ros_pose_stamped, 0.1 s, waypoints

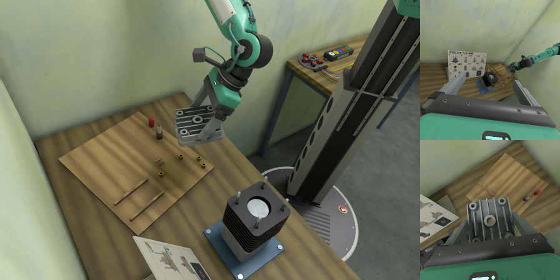R 376 -488 266, 24 -40 -88, -87 -49 -2, 100. L 556 100 521, 18 -92 -34, -91 -29 29, 110. Camera 889 -359 754, -68 -12 -72, -29 95 11
right_pose: {position: {x: 0.3763, y: -0.4881, z: 0.2656}, orientation: {x: 0.836, y: -0.492, z: 0.214, w: 0.116}}
right_gripper: {position: 0.1001}
left_pose: {position: {x: 0.5562, y: 0.1004, z: 0.5209}, orientation: {x: 0.706, y: -0.416, z: 0.383, w: 0.428}}
left_gripper: {position: 0.1100}

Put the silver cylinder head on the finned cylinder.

right_pose: {position: {x: 0.3930, y: -0.4361, z: 0.2800}, orientation: {x: 0.869, y: -0.422, z: 0.238, w: 0.105}}
right_gripper: {position: 0.0920}
left_pose: {position: {x: 0.5562, y: 0.1008, z: 0.5209}, orientation: {x: 0.706, y: -0.415, z: 0.383, w: 0.428}}
